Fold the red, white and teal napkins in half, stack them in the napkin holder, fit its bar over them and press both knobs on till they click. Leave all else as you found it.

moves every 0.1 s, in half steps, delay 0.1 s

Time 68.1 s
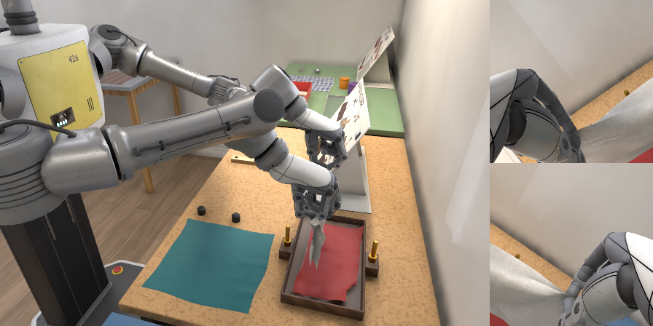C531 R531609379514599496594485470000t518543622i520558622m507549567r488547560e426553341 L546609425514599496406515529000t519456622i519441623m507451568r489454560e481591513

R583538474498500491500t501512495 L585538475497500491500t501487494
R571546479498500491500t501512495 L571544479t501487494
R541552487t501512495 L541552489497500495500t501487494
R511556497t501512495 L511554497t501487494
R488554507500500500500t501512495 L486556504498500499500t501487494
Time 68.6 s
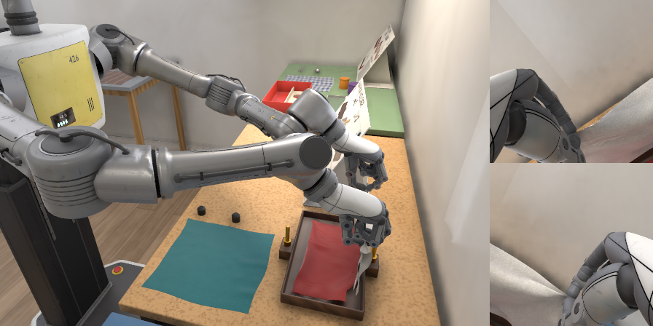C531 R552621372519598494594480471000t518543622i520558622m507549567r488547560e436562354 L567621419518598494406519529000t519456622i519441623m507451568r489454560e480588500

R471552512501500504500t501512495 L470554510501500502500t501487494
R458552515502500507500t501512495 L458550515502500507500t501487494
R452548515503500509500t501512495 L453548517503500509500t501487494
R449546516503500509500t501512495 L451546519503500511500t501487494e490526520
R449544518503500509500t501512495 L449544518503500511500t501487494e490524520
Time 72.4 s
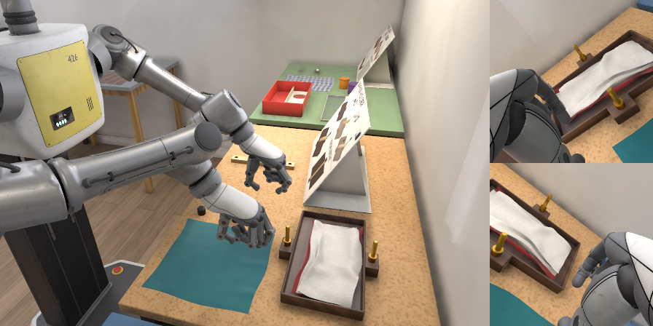C531 R492626383502600499595498469024t515522622i517579624m507547580r489544571e409558328 L506626430502600499405502531025t515478622i517421624m507453580r489457571e470610520

R400506500 L401506498
R402508500501500504500 L403508496
R418506501 L420506497
R441506501 L440504499
R468502503 L466502501501502502500
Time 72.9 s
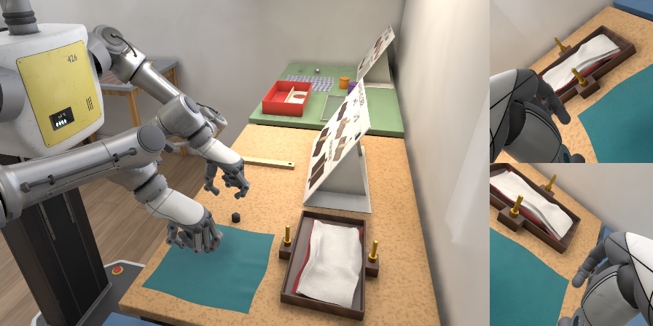C531 R467628383501600499595499469024t515522622i517579624m507547580r489544571e394556321 L482628429501600499405501531025t515478622i517421624m507453580r489457571e463618516

hold
R497500503
hold
R498502501t500502500i500498500 L498500501t500498500i500501500
R502518501 L500518500t501495500i501505500e502500509
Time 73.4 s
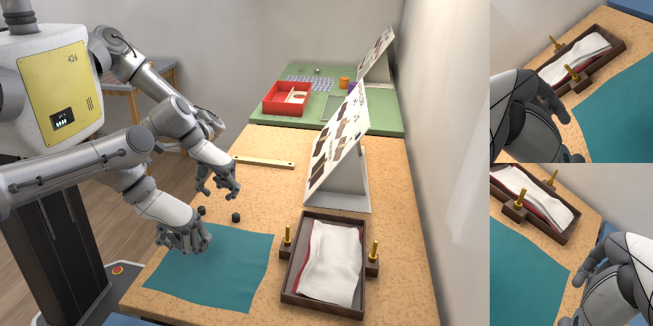C531 R463629383500600499595500469024t515522622i517579624m507547580r489544571e392555320 L478629429500600500405500531025t515478622i517421624m507453580r489457571e462620515

R506542500t500504500i500496499m500500499 L506542500t500496499i500504499m500500499
R511568499t500501500i500499500m499500500 L513568500500498500500t500499500i500501500m499500500
R515584500501500498500 L515586498t499500500i500501500
R513582500t500505499i501495499m500500499r500500499 L511582499499500498500t500495499i501505499m500500499r500500499e482520524
R506572500t500501500i500499500m500500501r500499500 L506572500t500499500i500501500m501500500r500500501e486514521
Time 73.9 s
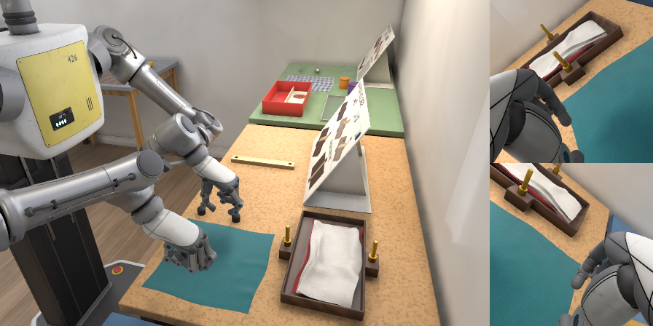C531 R465643382500600500595500469020t515525622i517576624m506547580r489544571e394564321 L480642428500600500405499531020t516474622i517424623m506453580r489457571e459623519

R502554501t500503499i500497499m501500500 L504554501t500498500i500502500r500499500
R499540502t500499501i500501501m500500501 L501540502t500501501i500498501m500500501r500500501
R499526502 L499528504
R499516504 L498516501i500499500
R497508503 L499508502
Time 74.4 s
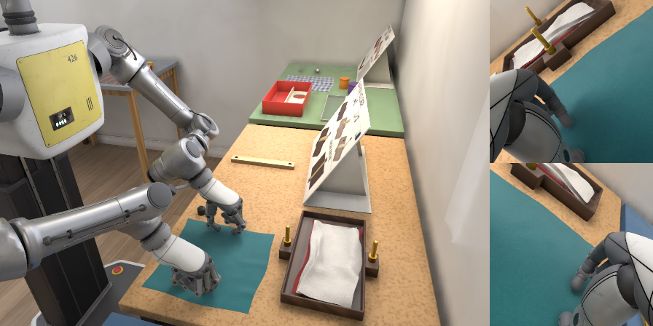C531 R466657382500600500595500469017t516527622i518574623m507547580r489543571e395573323 L481657427501600500405501531017t516473622i518426624m507453580r489456572e456626522

hold
L499506502
Lt500501501
Rt500501501 Lt500499501
Rt501505501i500496501 Lt501496501i500504501
hold
Rt500502500 Lt501495500
Rt500503499i500497499 Lt500498499i500502499
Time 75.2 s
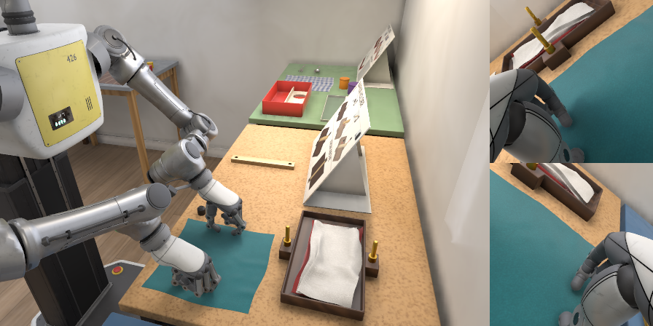C531 R466657382501600500595499469016t516528622i517574624m507547580r489543571e395573323 L481657427501600499405501531016t516471622i517426624m507453580r489457572e456626522

Rt501509497i502491497m500500497r500501498 Lt500492498i501508498m500500498r500500498
Rt501514497i502487496r500500497 Lt501488497i502512496m500500496r500500497
Rt501514497i502487496m500500496r500500497 Lt501487496i502514495r500500497
Rt500510498i501490497m500500497r500500497 Lt501489497i502512496m500500497r500500497
Rt500508499i501494499m500500497r500500497 Lt500493499i501506499m500500497r500500497
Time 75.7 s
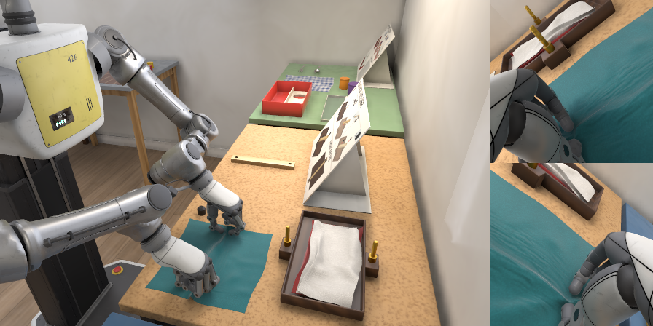C531 R466658382501600500595499469001t518537620i519563620m507547577r489543568e395574323 L481658427501600500405501531000t518461620i519437620m507453577r489457569e455627522

R502500501t498493504i498507505m500499504r500500504 Lt499499501i500500502m500500497r500500497
Rt498490504i498509505m500500506 Lt499502502i499498503m500500497r500500497
Rt498488505i498511505 Lt499502502i499498503m500500497r500499497
R498502499500500500500t498489504i498510504m500501502 Lt499503502i499498502m500500497
Rt498489504i498509504 Li499498502m500499499r500498499
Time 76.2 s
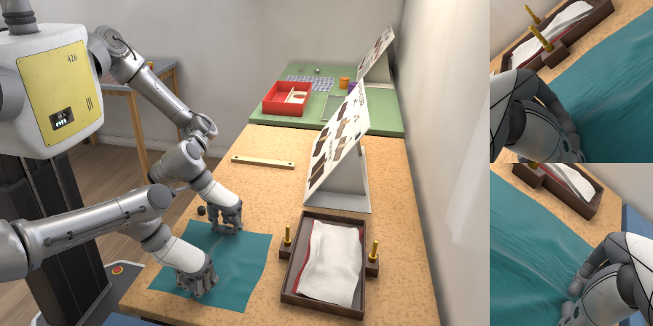C531 R466657382501600500595499469001t518537621i519564622m507546580r489543571e395574323 L481658427501600500405501531000t519456620i520441620m507453572r489456564e455627522

Ri498509503 Lm500499501r500499501
R499498502500500500500t498490502i498508503 L499498502i499497502m500500503r500500502
Rt498490502 Lm500500503r500501503
Rt499493502 L499500502m500500503
Ri499504502
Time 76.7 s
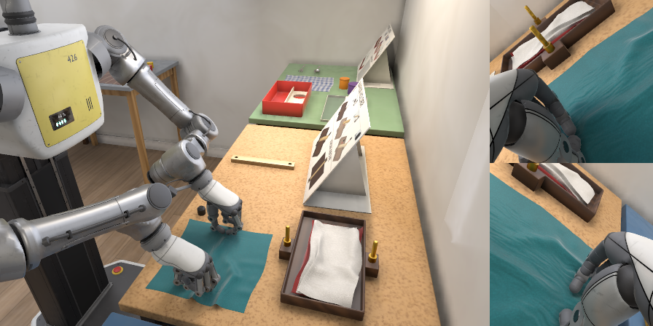C531 R467657382501600501595499469012t516530623i518570624m507547580r489543572e395573323 L481657427501600500405501531000t518458621i519440622m507453573r489455565e455627522

Rt499497501 Lr500500501
Rt499498501i499503502 L499500502m500500501
R498500499t500499500 L499496502t500501501m500500502r500500501
R498496499t499496500i499506501 L499492502t499502501r500500501
R500494500t499493500i499510500 L502488501t499506501i499494501m499500502r500501502
R500492500t499495499i498512499 L502488501t498512501i499489501m499500502r500501503
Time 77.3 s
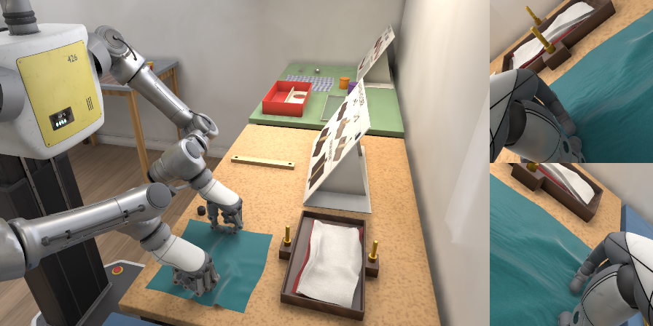C531 R466656382501600500595499469017t516527623i517573625m507547580r489543572e395573323 L481657427501600500405501531000t518460622i519438623m507453577r489456568e456626522

R500492500t500498499i500506499 L501490502t497515500i498486500m500500502r500501503
R500492500i500499499 L499492502m500500502
R499496502i501496499 L499496502m500500502
Ri500496499 L499500502
hold
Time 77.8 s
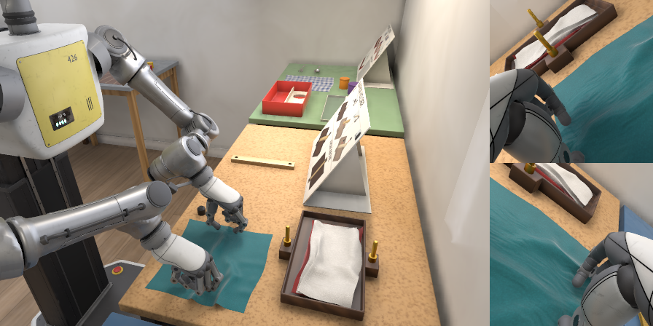C531 R467655381501600500595499469023t515524622i517579624m507547580r489543572e394572323 L482655427501600500405501531021t515475622i517423623m507453580r489457571e456626522

Ri500499500
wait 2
R499504502 L498504501
R499510502 L498510501
R499510504 L499510502
R499506504498500499500 L499508502
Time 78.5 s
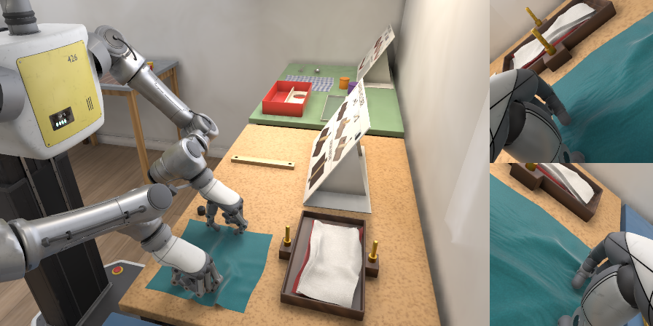C531 R467657381501600500595499469022t515524622i517577623m507547580r489543572e395573323 L482657427501600500405501531021t515475622i517423623m507453580r489457571e456626522

R499506504t500501500 L499506504
L499506504
R499506502 L499506502i500500501
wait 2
Rt500503501i500497501 Lt500497501i500502501
Rt501505501i501496501 Lt501496501i501504501
hold
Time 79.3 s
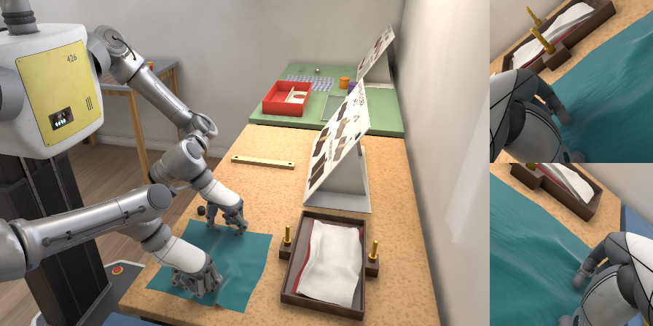C531 R467657381501600500595499469022t515524622i517577623m507547580r489543572e395573323 L482657427501600500405501531021t515475622i517423623m507453580r489457571e455627522

Rt500501500i501495500 Lt501495500i501505500
Rt500499500i501494500 Lt500498499i500503499
Lt501492498i501508498m500500498r500499498
R497508503t501506499i501495498m500500499r500500499 Lt501488497i502513496m500500496r500500497
Rt501512498i502491497m500500497r500500497 Lt501487497i502514496r500500497
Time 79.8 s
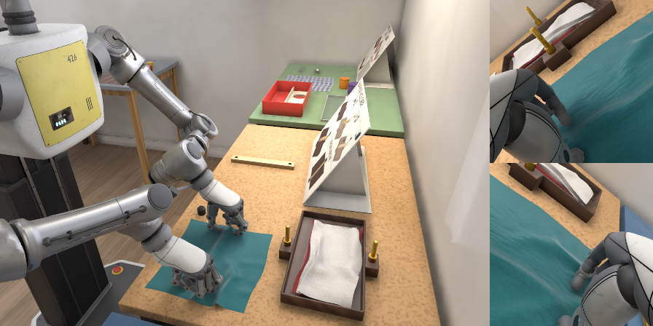C531 R467657381502600500595498469021t515523622i517575624m507547580r489543572e395573323 L482657427501600500405501531015t516470621i518426622m507453579r489456570e455627522

Rt501516497i502487495m500500496 Lt501489498i502511497m500500497r500500497
Rt501515497r500500497 Lt500493499i501506499m500500497r500500497
Rt501512498i501492498m500500497r500500497 Lt500493499i501506499m500500497r500500497
Rt500509499i501494500m500500497r500500497 Lt500493499i501506499m500500497r500499497
Rt500508499i501494499m500500497r500500497 Lt500493499i501506499m500500497r500499497
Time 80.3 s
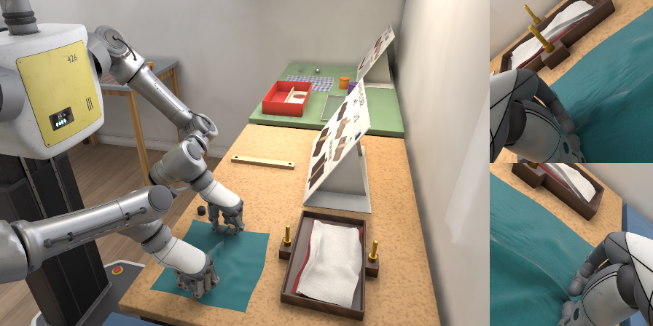C531 R467658382501600500595499469000t518539619i520561619m507547575r489543567e395574323 L482658427501600500405501531000t519457619i520441619m507453573r489457565e455627522

Rt500508499i501494499m500500497r500501497 Lt500493499i501506499m500500497r500499497
Rt500508498i501493498m500500497r500501497 Lt500492498i501507498m500500497r500499497
Rt500508498m500500497r500501497 Lt500492497i501508497m500499497
Rt500508498i501492498m500500497r500501497 Lt500491497r500499499
Rt500508498m500501498 Lt500491497i501509497r500498499
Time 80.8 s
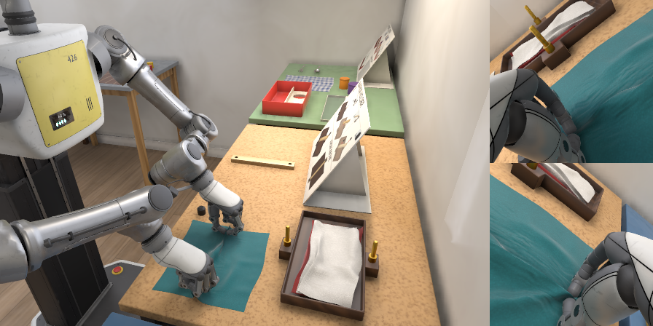C531 R467658382501600500595499469000t519543619i520559620m507547570r489545562e395574323 L482658427501600500405501531000t519457620i520441621m507452569r489455561e455627522

Rt500507499m500501498r500501499 Lt500491497m500499499
Rt500508498i501492497m500502499r500502499 Lt500490497
Rt500508498m500501499 Lt501490496
R498498501t500508498 L497498503t501489496
R498494501t500508497 L497492503t501489496i502509496
R498490501t500509497i502490496 L499488502t501489496i502510496
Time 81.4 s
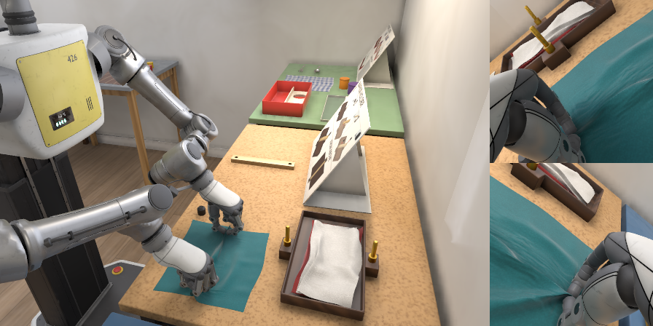C531 R467657382501600500595499469000t519544620i520559621m507548568r489547560e395573323 L482657427501600500405501531000t519457621i520441622m507451567r489453560e455627522

R498484501t501509497 L499484502t501489496
R498478501t501509497 L498478501t501489496
R499474502t501510496i502490495 L498474501t501488496i501511495
R499472504t501510496 L499472502t501488495
R499470502t500510496i501489495 L499470504t501488495i501512494e514486496
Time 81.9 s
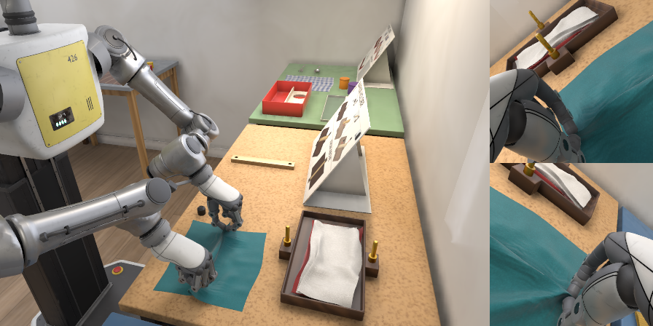C531 R467653382501600500595499469000t519544621i520558622m507548568r489547560e395571323 L482653427501600500405501531000t519456622i521441623m507451567r489453560e456626521

R499472502t501510496 L499472502t501488495
R498476501t501510496 L499476502t501488495
R498486501t501511496 L499486502t501488495
Rt501512496 Lt501488495
Rt501512496 Lt501488495
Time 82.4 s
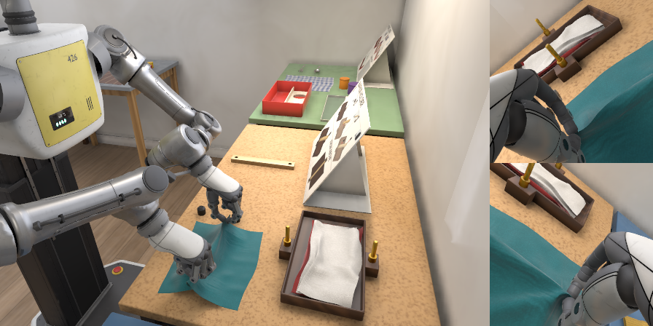C531 R467647381501600500595499469000t519543621i520558622m507548568r489547560e394567322 L482647427501600500405501531000t519456622i521441623m507451567r489453560e459623520

R499498504t501512495 Lt501488495
Rt501512495i502489494 Lt501488495
R499484502t501512495 L497486503t501488495
R499464502t501512495 L497464503t501488495
R499438502t501512495 L499436502t501488495
R501414502t501512495 L501414502t501488495
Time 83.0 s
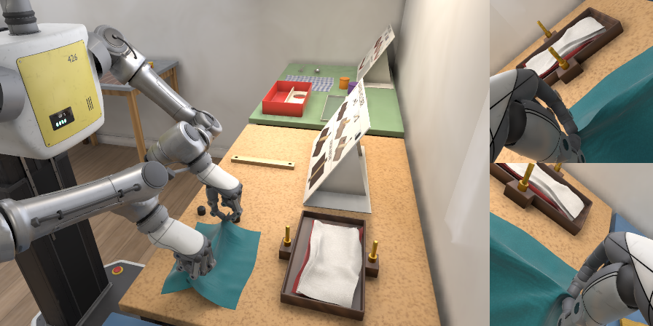C531 R467644382501600500595499469000t519543622i520558622m507548568r489547560e394565321 L482643427501600500405501531000t519456622i521441623m507451567r489453560e459623519

R512404503t501512495 L512406503t501488495e535460475
R529406507t501512495 L529406507t501488495e540452478
R551418511t501512495 L552418509501500498500t501488495e538452490
R569432512499500496500t501512495 L567434512497498495500t501488495e535456502
R581444514498500493500t501512495 L580446513498498493500t501488495
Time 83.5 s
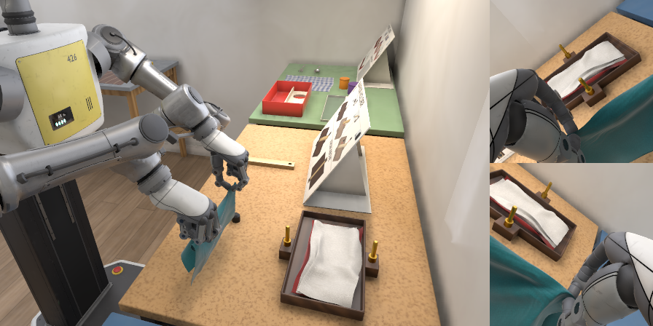C531 R473621382501600500595499469000t519543622i520558622m507548568r489547560e397552322 L488620428501600500405501531000t519456622i521441623m507451567r489453560e468613514

R585454515498500493500t501512495 L585454515498500491500t501488495
R590458514496500493500t501512495 L587458515497500491500t501488495
R590460514497500491500t501512495 L587460515496500493500t501488495
R580464513t501512495 L579466515498500493500t501488495
R559474511498500493500t501512495 L559472511498498493500t501488495
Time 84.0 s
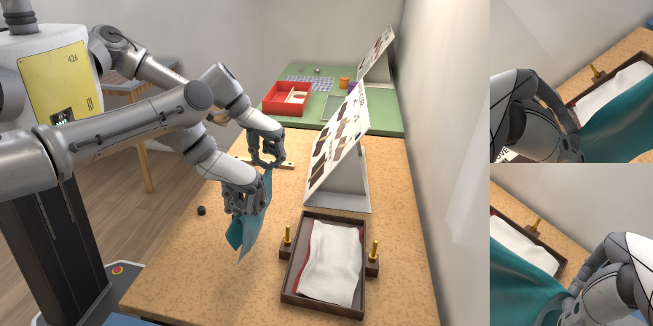C531 R497608386507600498595493469000t519543622i520558622m507548568r489547560e411549329 L511608431507600498405507530000t519456622i521441623m507451567r489453560e475602518

R536482506t501512495 L537482509t501488495e510482509
Rt501512495 Lt501488495e506490508
R499496502t501512495 Lt501488495
Rt501512495 Lt501488495
Rt501512495 Lt501488495
